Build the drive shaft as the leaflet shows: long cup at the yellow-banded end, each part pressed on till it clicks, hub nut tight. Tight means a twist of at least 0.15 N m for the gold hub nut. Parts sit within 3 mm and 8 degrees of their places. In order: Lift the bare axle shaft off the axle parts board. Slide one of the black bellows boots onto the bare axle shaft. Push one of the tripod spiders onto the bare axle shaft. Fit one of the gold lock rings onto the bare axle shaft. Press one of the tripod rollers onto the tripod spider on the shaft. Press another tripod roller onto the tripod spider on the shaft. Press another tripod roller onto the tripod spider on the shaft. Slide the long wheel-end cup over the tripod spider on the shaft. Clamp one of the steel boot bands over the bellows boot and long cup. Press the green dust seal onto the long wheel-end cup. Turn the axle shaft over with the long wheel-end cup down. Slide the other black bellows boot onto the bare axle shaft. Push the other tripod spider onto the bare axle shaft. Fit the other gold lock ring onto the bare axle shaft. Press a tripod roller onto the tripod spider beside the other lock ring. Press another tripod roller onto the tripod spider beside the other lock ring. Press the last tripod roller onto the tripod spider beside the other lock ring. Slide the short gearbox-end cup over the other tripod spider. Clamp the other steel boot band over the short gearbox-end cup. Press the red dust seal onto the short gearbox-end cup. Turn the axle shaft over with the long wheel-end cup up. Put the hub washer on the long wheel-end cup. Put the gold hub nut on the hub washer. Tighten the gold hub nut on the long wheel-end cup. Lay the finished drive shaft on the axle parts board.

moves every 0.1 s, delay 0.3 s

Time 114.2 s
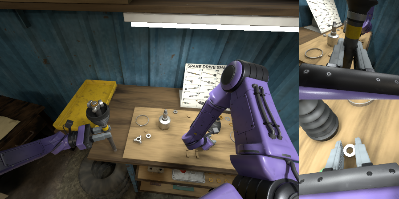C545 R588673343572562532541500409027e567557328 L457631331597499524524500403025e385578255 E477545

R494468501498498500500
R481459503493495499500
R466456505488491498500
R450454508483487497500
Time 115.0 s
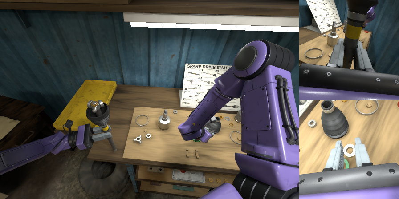C545 R580657344570564532548492413027e566540321 L457631331597500524524500403025e384578256 E477545

R433455505476472495500e480474477
R433455503476469495500e482477477
R434455502476467494500
R435456500476465493500
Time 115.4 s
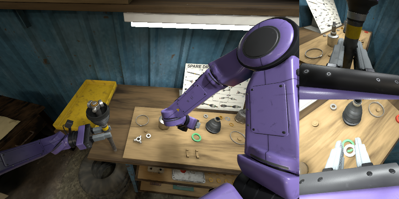C545 R559641347565570530566469431027e559528313 L457631331597499524524500403025e385578256 E477545

R437458498477463492500
R438459497478461491500
R441460496479460491500
R444463494480460489500
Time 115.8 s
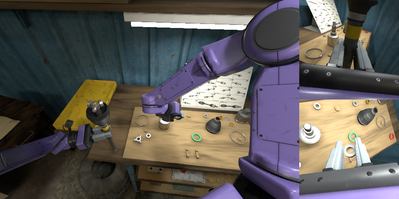C545 R533622348557575533582447477027e554520305 L457631331597499524524500403025e385578255 E477545

R448465492482459488500
R451467490483459488500
R453468489484458488500
R455470488485459487500
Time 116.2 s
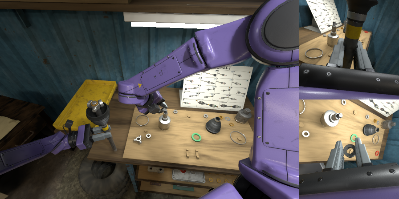C545 R512608346549578539573439531027e548516300 L457631331597499524524500403025e385578255 E477545

R457471488486458486500
R460473487488458485500
R462475485489458484500e490495486
R464476484491458484500e491495486
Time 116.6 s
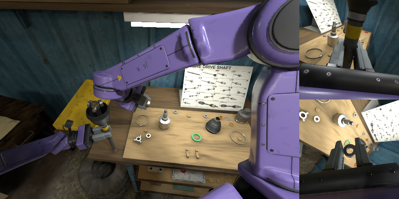C545 R495597343539580545537441572027e544514295 L457631331597499524524500403025e385578255 E477545

R464476483491458483500e492495487
R465477483492458483500
R466478482493458482500
R469479481494458482500
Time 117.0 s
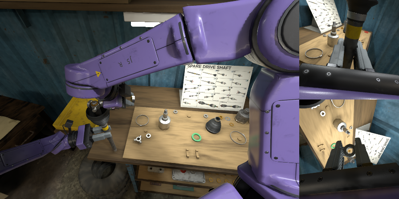C545 R481587337530580552485450585027e541512291 L457630331597499524524500403025e385578255 E477545

R471480480496459481500
R472481479497459481500e498500499
R473482478498459481500e498501501
R474483478498459481500e499501500
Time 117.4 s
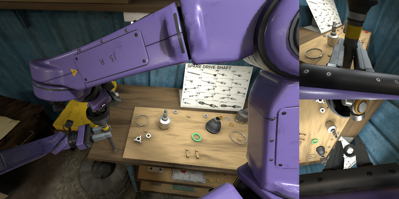C545 R469579331519580557435466568027e538511288 L457631331597499524524500403025e385578255 E477545

R475486479499460482500e498500497
R479495482499467485500e497500499
R484506487499476489500e496502502
R491518493499486494500
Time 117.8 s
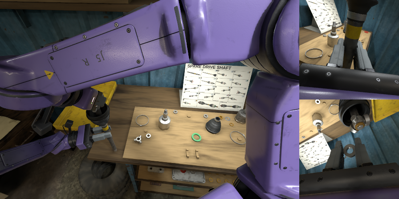C545 R460573323507579561405487528027e537511287 L457631331597499524524500403025e385578255 E477545

R496525497
R500523500
R501515500
R500507500500500500500
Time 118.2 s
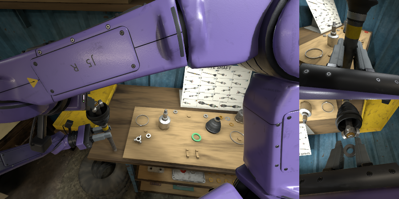C545 R454572318499579562400501497027e536512287 L457631331597499524524500403025e385578256 E477545

hold
hold
hold
hold
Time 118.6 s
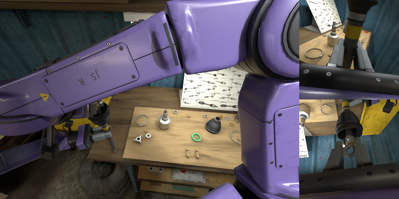C545 R453579318498579561400502494027e535513289 L457630331597499524524500403025e385578255 E477545

R501505501500499500500
R501510502
R502518504501497500500
R502523506502497500500
R502524506502496500500
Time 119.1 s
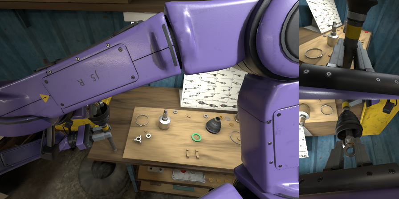C545 R453580318498579561400502493027e535513289 L457630331597499524524500403025e385578255 E477545

R501520506
R501512505
R500505506500499501500
R500502507
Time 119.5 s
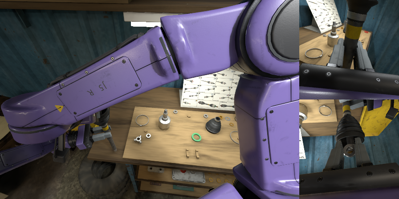C545 R454587319496578563401503490027e534514291 L457630331597499524524500403025e385578255 E477545

R499500508
R499500507
R499500506
hold
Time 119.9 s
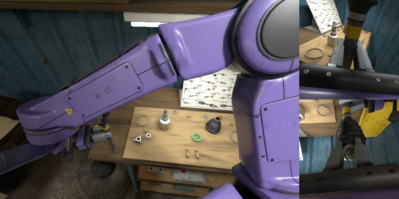C545 R454590321494578563401502488027e534515293 L457630331597499524524500403025e385578255 E477545

hold
hold
R500500500500500500515
hold
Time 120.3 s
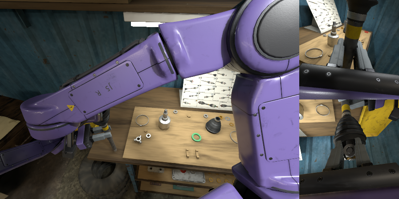C545 R454590323494578563401502488027e534516294 L457630331597499524524500403025e385578255 E477545

hold
hold
hold
R500496500
